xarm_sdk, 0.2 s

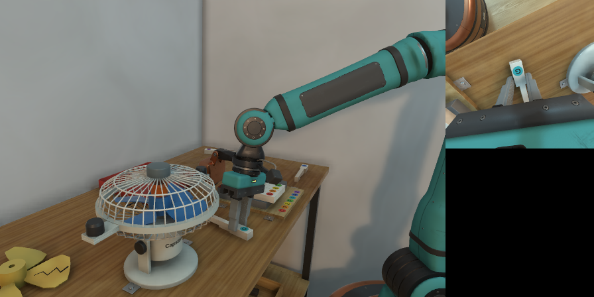R 504 198 23, 7 18 -98, 35 92 20, 25. Camera 344 803 373, 30 -91 -27, -95 -32 2
arm.set_servo_cartesian([504.0, 198.4, 23.1, 168.7, -0.1, 159.3])
arm.set_gripper_position(196)

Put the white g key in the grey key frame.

arm.set_servo_cartesian([504.2, 198.3, 23.5, 168.7, -0.1, 159.2])
arm.set_gripper_position(0)
